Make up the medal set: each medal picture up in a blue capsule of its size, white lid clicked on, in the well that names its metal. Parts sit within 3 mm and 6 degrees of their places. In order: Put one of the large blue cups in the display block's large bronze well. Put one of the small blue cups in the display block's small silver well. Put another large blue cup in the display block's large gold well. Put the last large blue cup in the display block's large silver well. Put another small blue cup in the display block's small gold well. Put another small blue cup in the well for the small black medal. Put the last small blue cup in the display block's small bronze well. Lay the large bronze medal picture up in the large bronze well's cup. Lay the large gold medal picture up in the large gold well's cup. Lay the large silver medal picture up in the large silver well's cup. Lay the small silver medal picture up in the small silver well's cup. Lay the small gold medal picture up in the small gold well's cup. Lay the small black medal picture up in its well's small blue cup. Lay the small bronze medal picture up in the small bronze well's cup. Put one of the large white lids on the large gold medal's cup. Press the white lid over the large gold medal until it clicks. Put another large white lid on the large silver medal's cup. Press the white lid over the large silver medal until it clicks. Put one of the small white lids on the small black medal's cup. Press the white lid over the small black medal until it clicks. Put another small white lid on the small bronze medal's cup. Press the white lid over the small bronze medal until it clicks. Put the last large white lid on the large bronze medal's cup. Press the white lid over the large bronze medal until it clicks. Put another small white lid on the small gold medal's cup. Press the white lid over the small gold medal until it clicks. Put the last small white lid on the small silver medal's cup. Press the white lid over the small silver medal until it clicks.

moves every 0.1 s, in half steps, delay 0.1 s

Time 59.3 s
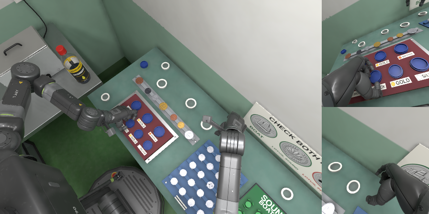C565 R539702322481597516564500577048t515504624i515590624m506543574r490540566l479539559e516660218 L440720331518597485435500424023t516480607i517428608m506456568r490459560l479460555e348660360

L499470498t499504500i499495499m500500503r500500502l500500502
L499462498m500500505r500501504
L499462498i500498500m500500505r500501504
L499474498l500500502
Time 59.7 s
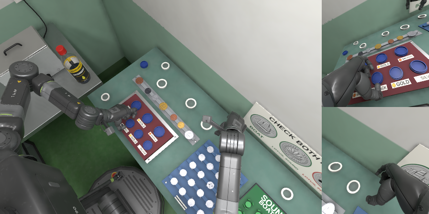C565 R539702322482597516564500577048t515504624i515590624m506543574r490540566l479539559e516660218 L440715331519597485435500424029t516484607i516422607m506457572r490460563l478460556e347657361

Lr500500502
Lm500500501
Ll500501501
Ll501501502
hold
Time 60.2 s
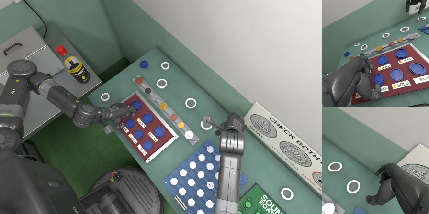C565 R539702322482597516564500577048t515504624i515590624m506543574r490540566l479539559e516660218 L440713331519597485435500424030t516484607i516422608m506457574r490460566l479461560e347657361

hold
hold
L500498496
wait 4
Le505484507
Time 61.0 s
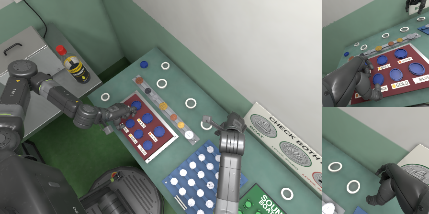C565 R539702322482597516564500577048t515504624i515590624m506543574r490540566l479539559e516660218 L440713331519597485435500424030t516484607i516422608m506457574r490460566l479461560e348657361

Le512468512
Le515458515
Le517458514
Le519458513
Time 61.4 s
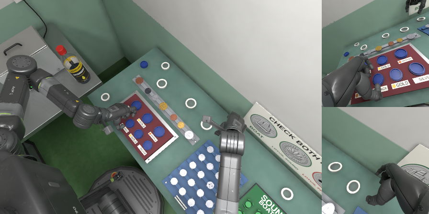C565 R539702322482597516564500577048t515504624i515590624m506543574r490540566l479539559e516660218 L440713331519597485435500424030t516484607i516422608m506457574r490460566l479461560e349652363

Le518462512
Le522460510
Le521462508
Le518464507
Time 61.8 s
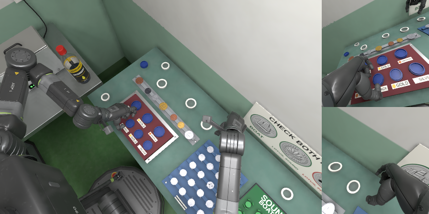C565 R539702322482597516564500577048t515504624i515590624m506543574r490540566l479539559e516660218 L440713331519597485435500424030t516484607i516422608m506457574r490460566l479461560e354643365

hold
hold
hold
L501486517500498500500t500504505i499496505
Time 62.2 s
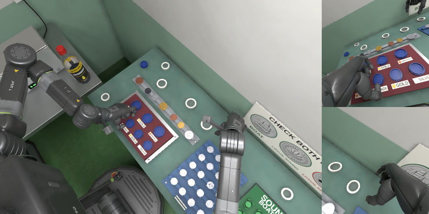C565 R539702322482597516564500577048t515504624i515590624m506543574r490540566l479539559e516660218 L440713331519597485435500424030t516484607i516422608m506457574r490460566l479461560e356640366

L503474538500494500500
L509468566500490500500e472470497
L512474587500488500500
L515482603500488500500
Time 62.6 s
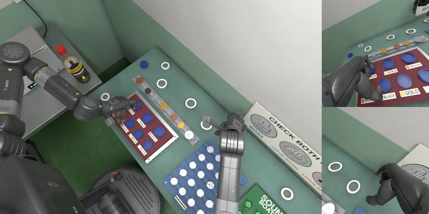C565 R539702322482597516564500577048t515504624i515590624m506543574r490540566l479539559e516660218 L441708342519597485440500420036t516488612i515418613m506457574r490460566l479461560e351636365

L514486612500486500500
L516490611499486498500
L515494614499486498500e497488499
L515498614500486500500
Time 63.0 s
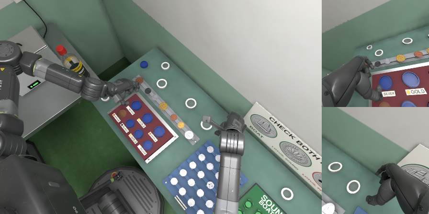C565 R539702322482597516564500577048t515504624i515590624m506543574r490540566l479539559e516660218 L444707361521597486446499416036t516488612i515418613m506457574r490460566l479461560e348635364

L517500613502486499500
L516502611502486499500
L515506609502488499500
L515510609500488500500e538498507
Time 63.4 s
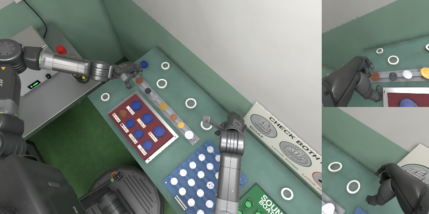C565 R539702322482597516564500577048t515504624i515590624m506543574r490540566l479539559e516660218 L448708386522597488454499411036t516488612i515418613m506457574r490460566l479461560e351633365

L515514609500486500500e547498508
L515518605502486499500
L514526597502486499500
L508534573503488501500
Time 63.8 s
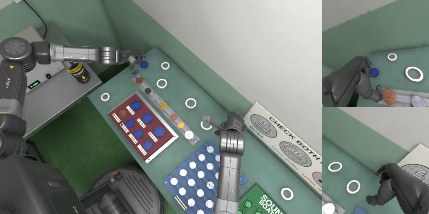C565 R539702322482597516564500577048t515504624i515590624m506543574r490540566l479539559e516660218 L451711404523597489461499408036t516488612i515418613m506457574r490460566l479461560e358633366

L506536550
L503524523502496499500
L501510506
hold
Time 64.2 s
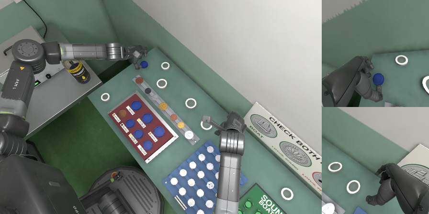C565 R539702322482597516564500577048t515504624i515590624m506543574r490540566l479539559e516660218 L452717414524597491466500406036t516488612i515418613m506457574r490460566l479461560e365637367

hold
hold
L501514497t500497496i501503496
L501532497t500495495i501505495
